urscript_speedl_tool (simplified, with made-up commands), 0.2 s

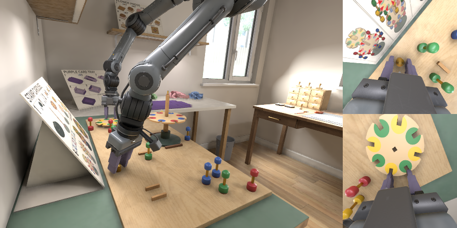R -325 304 995, 2 98 -17, -99 0 -13, 40. L -144 300 497, -29 94 18, 51 -1 86, 34. Base. Camera 335, 2 25 97, 100 -6 0

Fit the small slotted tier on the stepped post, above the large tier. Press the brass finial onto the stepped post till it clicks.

right: speedl(in_tool([0.002, -0.003, 0.002, 0.00, 0.00, 0.00]), a=5)
right: rq_move(148)
left: speedl(in_tool([0.001, -0.003, 0.013, 0.00, 0.00, 0.00]), a=5)
left: rq_move(164)
set_base([0.000, 0.000, 0.00])
